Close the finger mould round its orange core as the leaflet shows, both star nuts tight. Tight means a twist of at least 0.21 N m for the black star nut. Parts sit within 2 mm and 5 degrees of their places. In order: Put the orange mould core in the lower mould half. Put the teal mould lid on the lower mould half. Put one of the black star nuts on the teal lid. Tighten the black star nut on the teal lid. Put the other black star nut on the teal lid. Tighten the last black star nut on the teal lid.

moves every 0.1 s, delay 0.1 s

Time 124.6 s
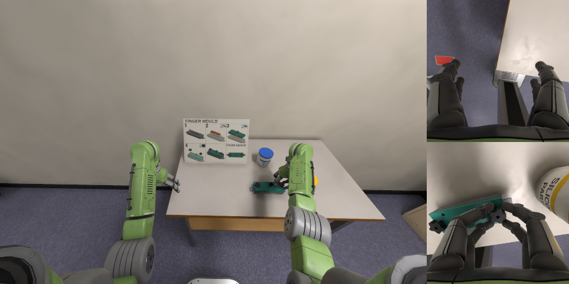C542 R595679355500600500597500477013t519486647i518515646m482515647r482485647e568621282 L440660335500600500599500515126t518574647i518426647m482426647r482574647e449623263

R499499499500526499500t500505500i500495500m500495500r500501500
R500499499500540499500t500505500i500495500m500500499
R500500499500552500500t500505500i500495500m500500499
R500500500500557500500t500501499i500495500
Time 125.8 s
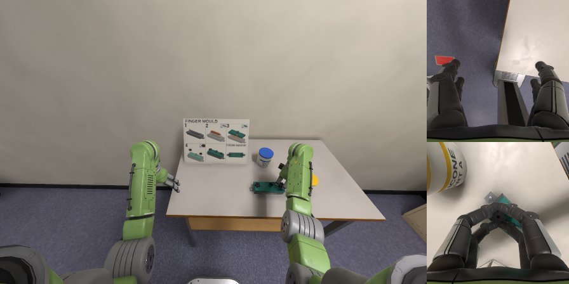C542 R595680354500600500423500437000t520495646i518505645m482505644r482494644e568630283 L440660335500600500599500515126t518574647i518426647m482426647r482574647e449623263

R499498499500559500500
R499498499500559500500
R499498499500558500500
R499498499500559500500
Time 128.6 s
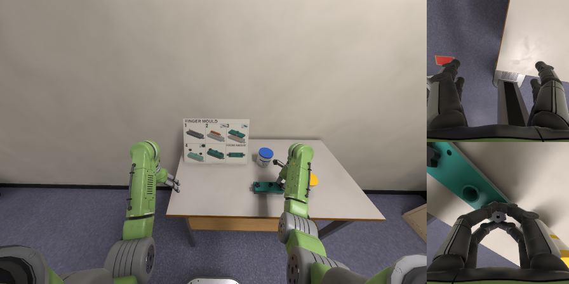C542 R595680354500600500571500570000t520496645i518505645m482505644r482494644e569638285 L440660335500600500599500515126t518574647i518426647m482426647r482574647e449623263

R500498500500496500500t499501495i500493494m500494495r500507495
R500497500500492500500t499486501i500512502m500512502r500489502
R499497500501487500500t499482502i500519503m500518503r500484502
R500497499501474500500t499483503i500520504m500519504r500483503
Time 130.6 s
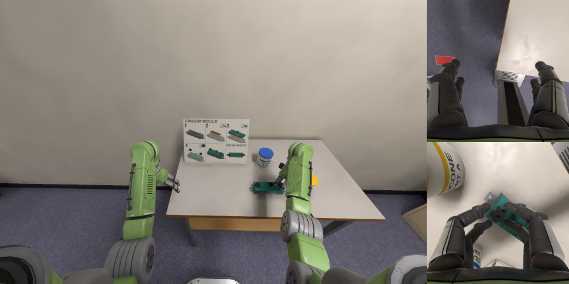C542 R595680355500600499433499426023t519481646i518519647m482519647r482481647e568630283 L440660335500600500599500515126t518574647i518426647m482426647r482574647e449623263

R499499498501445500500
R499499499501445500500
R500499499500445500500
R500499499500445500500
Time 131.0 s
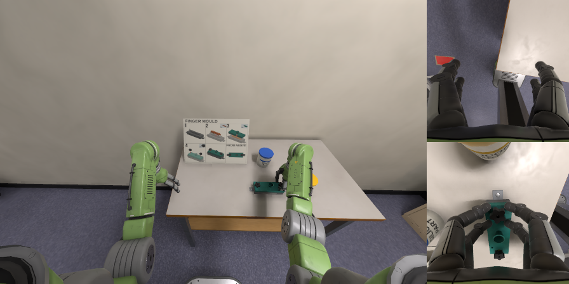C542 R595680354500600500509500400023t519481646i518519647m482519647r482481647e568628283 L440660335500600500599500515126t518574647i518426647m482426647r482574647e449623263

R499499499500445500500
R500499499501445500500
R500499499501445500500
R500499499500452500500
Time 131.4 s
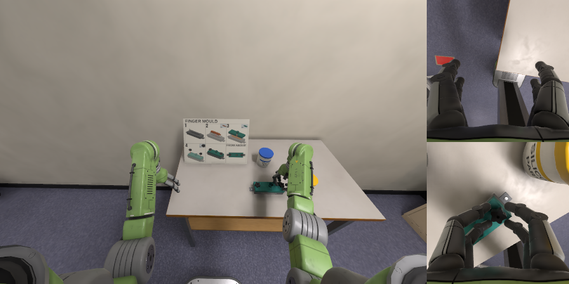C542 R595680354500600500579500439023t519481646i518519647m482519647r482481647e568625282 L440660335500600500599500515126t518574647i518426647m482426647r482574647e449623263

R499499499500463500500
R499499499500477500500
hold
hold
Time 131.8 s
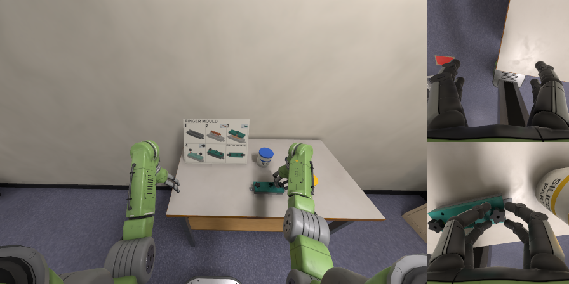C542 R595680354500600500598500482023t519481646i518519647m482519647r482481647e568623282 L440660335500600500599500515126t518574647i518426647m482426647r482574647e449623263

Ri500499500m500499500
Rt500505500i500494500m500495500r500505500
R500499499500502500500
R500499499500505500500t500505500i500494500m500495500r500505500
R500499499500508500500t500505500i500494500m500495500r500505500
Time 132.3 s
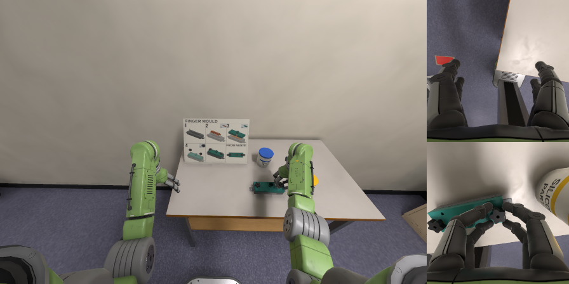C542 R595680355500600500598500480014t519485646i518515647m482516647r482485647e568623282 L440660335500600500599500515126t518574647i518426647m482426647r482574647e449623263

R499500498500516500500t500505500i500494500m500495500r500505500
R499499499501525500500t500505500i500494500m500495500r500505500
R499499499500540500500t500499500i500494500m500495500r500505500
R500500498500552500500t500499500i500494499m500495500r500505500
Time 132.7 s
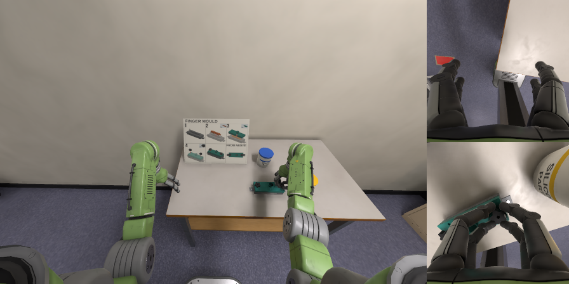C542 R595680355500600500587500451004t519490647i518509647m482511647r482490647e568624282 L440660335500600500599500515126t518574647i518426647m482426647r482574647e449623263

R499500498500558500500m500499499r500505500
R498499498500559500500t500507498i500492496m500491496r500508497
R498499499500559500500t500517493i500479488m500477488r500521488
R498499499500559500500t500524487i500468478m500465478r500532478
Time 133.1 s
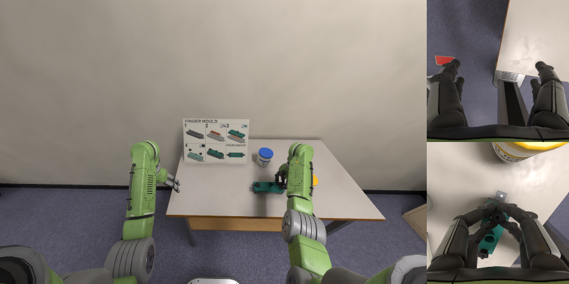C542 R595680354500600500521500402000t519491646i518505646m482510647r482493647e568627283 L440660335500600500599500515126t518574647i518426647m482426647r482574647e449623263

R498499500500559500500t500522486i500467476m500464476r500533476
R499498501500559500500t500521487i500467477r500532478
R499498501500559500500m500466477
R499498501500559500500
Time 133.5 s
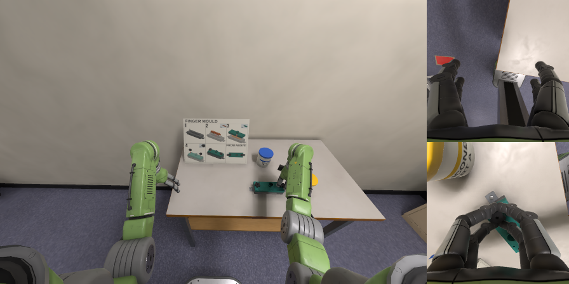C542 R595680354500600500438500422000t519495644i518504646m482508646r482495645e568630283 L440660335500600500599500515126t518574647i518426647m482426647r482574647e449623263

R500497501500559500500
R500498501500559500500
R500498501500559499500m500466478
R500497500500559499500
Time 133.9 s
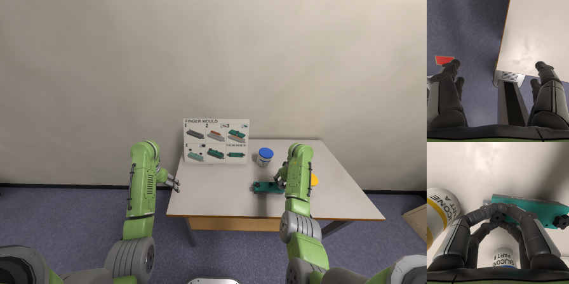C542 R595680354500600499400500498000t519495644i518504646m482508646r482495645e569633284 L440660335500600500599500515126t518574647i518426647m482426647r482574647e449623263

R501498500501559500500
R501498500501559500500
R501498500500559500500
R501498499500559500500
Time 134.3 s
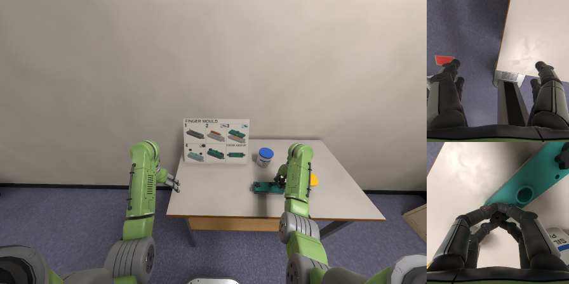C542 R595680354500600500435500576000t519495645i518504646m482507646r482494645e569635284 L440660335500600500599500515126t518574647i518426647m482426647r482574647e449623263

R501498499500559499500
R501498499500559499500
R501498498500559500500
R500498498501557500500
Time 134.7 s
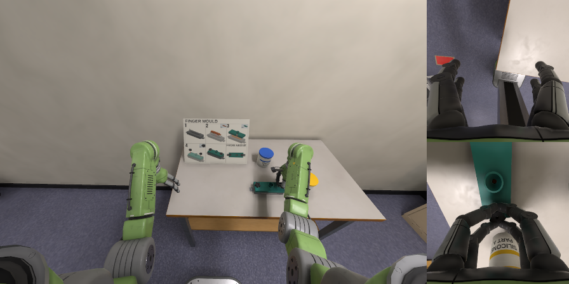C542 R595680354500600500517500599000t519495644i518504646m482507646r482494645e569637284 L440660335500600500599500515126t518574647i518426647m482426647r482574647e449623262

R500498498500546500500
R500498498500532500500
R500498498500518500500
hold
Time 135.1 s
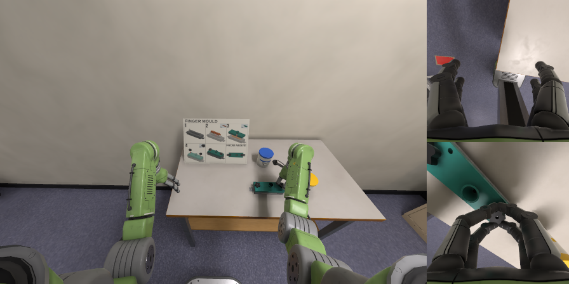C542 R595680354499600500570500571000t519495644i518504646m482507646r482494645e569638284 L440660335500600500599500515126t518574647i518426647m482426647r482574647e449623262

hold
hold
R499498498500497499500t500517490i500471481m500470481r500528482
R499498498500495499500t500505496i500487491m500485491r500513492
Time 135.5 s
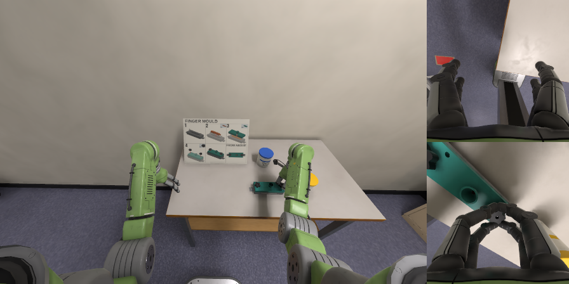C542 R595680354499600500572500570000t519495644i518504646m482507646r482494645e569638284 L440660335500600500599500515126t518574647i518426647m482426647r482574647e449623262

R499498498500490500500t500491501i500507499m500505499r500494499
R500498498500483500500t500487502i500515501m500512501r500487501
R500497498500467500500i500516501m500513501r500486501
R500498498500452500500t500491502i500515502r500488502
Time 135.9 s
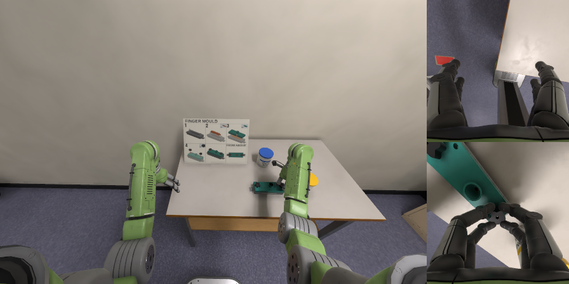C542 R595680354500600500556500583011t519485646i518512645m482513646r482487645e569638284 L440660335500600500599500515126t518574647i518426647m482426647r482574647e449623262

R499499498500446500500t500497501i500506501m500504501r500496501
R499500499500445500500i500500501
R500500500500444500500m500499500r500502500
R500499500500444500500
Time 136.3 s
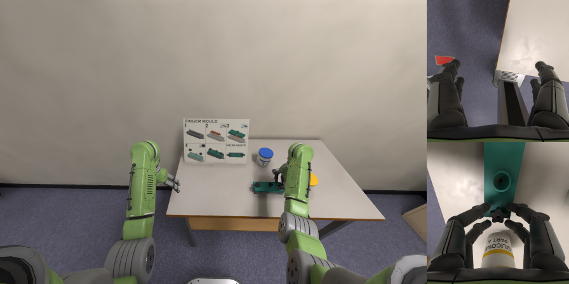C542 R595680354500600500480500598025t519480647i518521647m482520647r482480647e569637284 L440660335500600500599500515126t518574647i518426647m482426647r482574647e449623263

R499499499500445500500
R499499498500445500500
R500499498500445500500
R500499499500445500500
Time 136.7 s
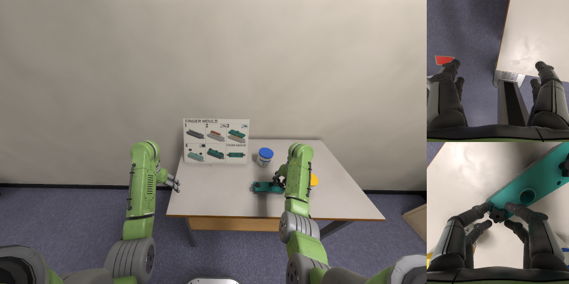C542 R595680354500600500414500551023t519480647i518520647m482519647r482481647e569635284 L440660335500600500599500515126t518574647i518426647m482426647r482574647e449623263

R500499500500445500500
R499499499500444500500
R499499498500445500500
R499499499501445500500
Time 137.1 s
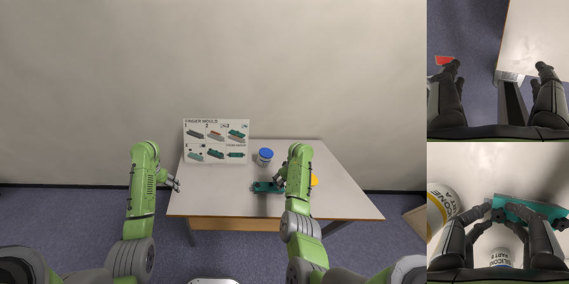C542 R595680354500600499404500471023t519480647i518520647m482519647r482481647e569633284 L440660335500600500599500515126t518574647i518426647m482426647r482574647e449623263

R499499499501445500500
R500499499500445499500
R500499499500444500500
R500499499500445500500
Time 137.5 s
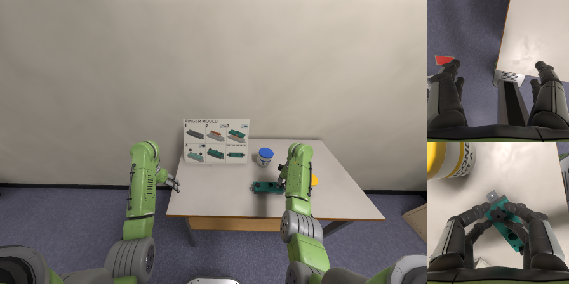C542 R595680354500600500456500410023t519480647i518520647m482519647r482481647e568631283 L440660335500600500599500515126t518574647i518426647m482426647r482574647e449623263

R500499499501445500500
R499499499500445500500
R500499498500445500500
R500499499500445500500
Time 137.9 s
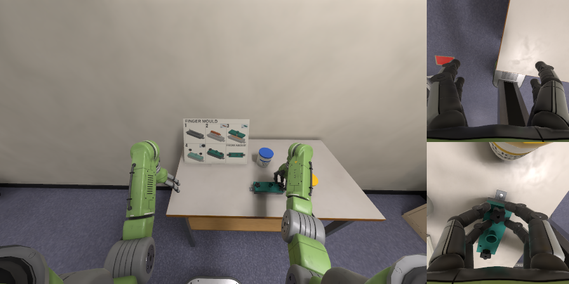C542 R595680354500600500537500407023t519480647i518520647m482519647r482481647e568628283 L440660335500600500599500515126t518574647i518426647m482426647r482574647e449623263

R500499499500445500500
R499499499501446500500
R499499499501456500500
R500499499500468500500
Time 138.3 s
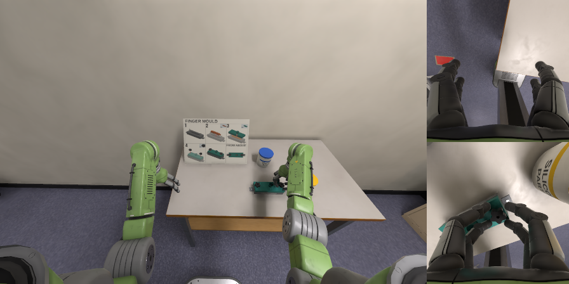C542 R595680354500600500592500461023t519480647i518520647m482519647r482481647e568625282 L440660335500600500599500515126t518574647i518426647m482426647r482574647e449623263

R500499499500483500500
hold
hold
R500499498500501500500t500504500i500496500m500497500r500503500
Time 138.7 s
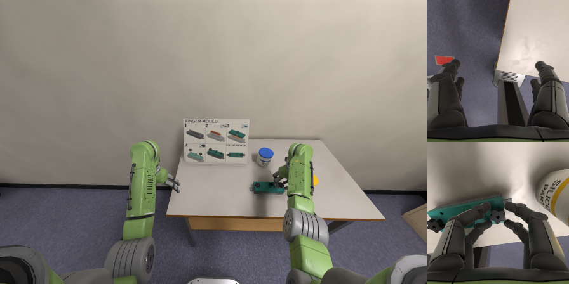C542 R595680355500600500598500482023t519480647i518520647m482519647r482481647e568624282 L440660335500600500599500515126t518574647i518426647m482426647r482574647e449623263

R500499498500502500500t500506500i500494500m500495500r500505500
R500499499500504500500t500506500i500494500r500505500e500494501 Le500501501
R500500499500508500500t500506500i500494500m500495500r500505500e500495501
R499500499500516500500t500506500i500494500m500495500r500505500
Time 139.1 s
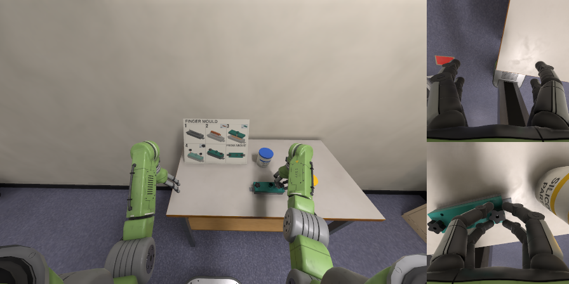C542 R595680354500600500597500477012t519486647i518514647m482515647r482485647e568624282 L440661335500600500599500515126t518574647i518426647m482426647r482574647e449624263

R499499499500526500500t500501499i500494499m500495500r500505500
R499499499500540500500i500499499m500495500r500505500
R499499499500552500500m500495500r500506500
R499499499500558500500m500499500r500506500
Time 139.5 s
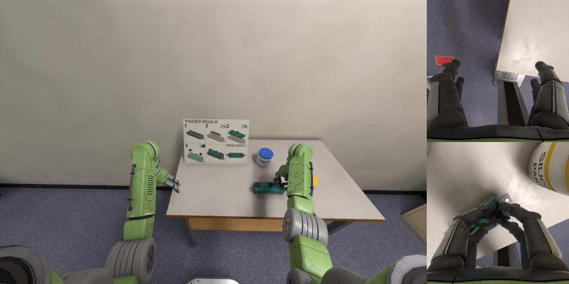C542 R595681354500600500576500435006t519488646i518511647m482512647r482490647e568625282 L440661335500600500599500515126t518574647i518426647m482426647r482574647e449624263

R499499499500559500500t500504499i500493498m500492497r500507497
R500499500500559499500t500514494i500479490m500478488r500519489
R501499500500559499500t500522488i500468481m500466479r500528480
R501498500500559500500t499523486i500467478m500466477r500530478
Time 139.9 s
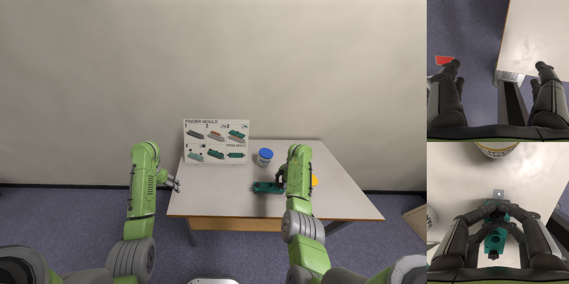C542 R595681354500600500499500400000t519491645i518507645m482507646r482497645e568628283 L440661335500600500599500515126t518574647i518426647m482426647r482574647e449624263

R501498500500559500500t499522488i500469480m500467479
R501498499500559500500t499520489i500469480r500529480
R500497499501559499500
R500498499500559499500
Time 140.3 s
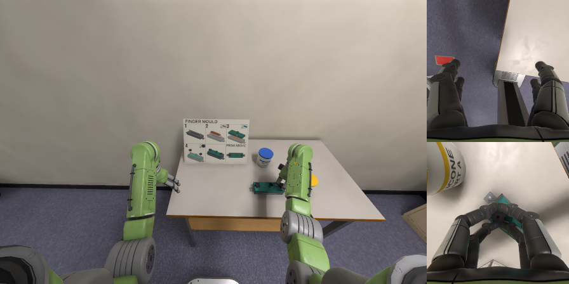C542 R595681354499600500422499437000t520496643i518505644m482506645r482497644e568631283 L440661335500600500599500515126t518574647i518426647m482426647r482574647e449624263

R500498499500559500500
R501498499500560500500
R501498499500559500500
R500498499500559500500
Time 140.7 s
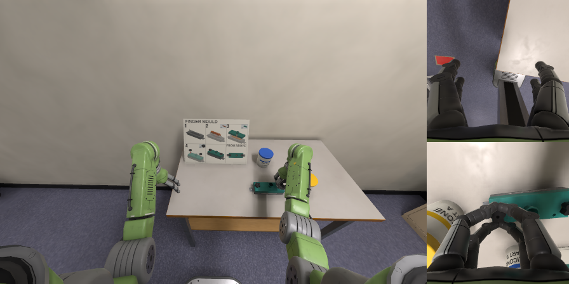C542 R595681354500600499402500521000t520495644i518505645m482506645r482497644e568634283 L440661335500600500599500515126t518574647i518426647m482426647r482574647e449624263

R500498499500559500500
R500498499500559500500
R500498499500559500500
R500498499500559499500
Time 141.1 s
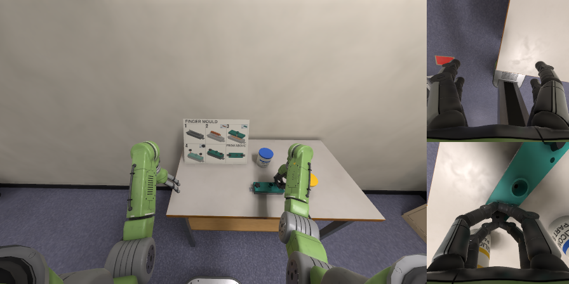C542 R595681354499600499454500589000t521495644i518505645m482506645r482497644e569636284 L440661335500600500599500515126t518574647i518426647m482426647r482574647e449624263

R500498499500559499500
R500498499501559500500
R500498499501557500500
R499498499500546500500
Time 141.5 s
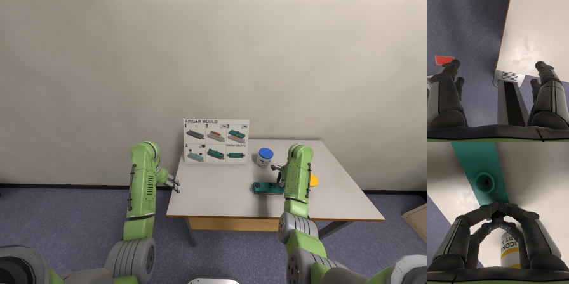C542 R595681354500600500538500592000t521495644i518505645m482506645r482497645e569637284 L440661335500600500599500515126t518574647i518426647m482426647r482574647e449624263

R499498499500533500500
R499498499500518500500
Rt498514493i500475486m500474485r500524486
Rt498512494i500477488m500476487r500522488
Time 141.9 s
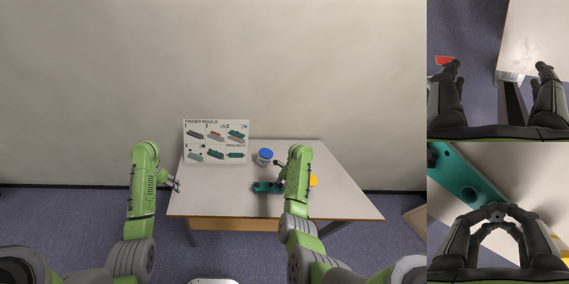C542 R595681354499600500572500569000t521495644i518505645m482506645r482497645e569638284 L440661335500600500599500515126t518574647i518426647m482426647r482574647e449624263

Ri500477487
R499498499i500478487m500477487r500522487
R499498499500498500500t499506496i500486492m500485491r500514492
R499498499500496500500t499495500i500501498m500500498r500498498
R499498499500491500500t499487502i500513501m500512501r500487501
